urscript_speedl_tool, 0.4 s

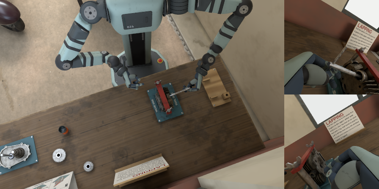R -28 1234 457, 97 17 -16, -16 1 -99, 0, tips 17 37 67, 15 40 104, 5 37 62, -8 34 55. L 199 1228 422, -91 29 -30, -37 -24 90, 0, tips 13 -52 97, 18 -36 103, 4 -24 95, -9 -37 46. Base. Camera 1335, -2 95 31, 100 2 0

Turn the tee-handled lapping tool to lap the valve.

speedl(in_tool([-0.001, 0.003, 0.001, 0.00, 0.00, 0.00]), a=5) # right
rq_move(255) # right
set_thumb([0.000, 0.000, 0.000]) # right
set_index([0.000, 0.000, 0.000]) # right
set_middle([0.000, 0.000, 0.000]) # right
set_ring([0.000, 0.000, 0.000]) # right
speedl(in_tool([0.016, -0.016, -0.001, 0.00, -0.01, 1.00]), a=5) # left
rq_move(255) # left
set_thumb([0.000, 0.000, 0.000]) # left
set_index([0.000, 0.000, 0.000]) # left
set_middle([0.000, 0.000, 0.000]) # left
set_ring([0.000, 0.000, 0.000]) # left
set_base([0.000, 0.000, 0.000])
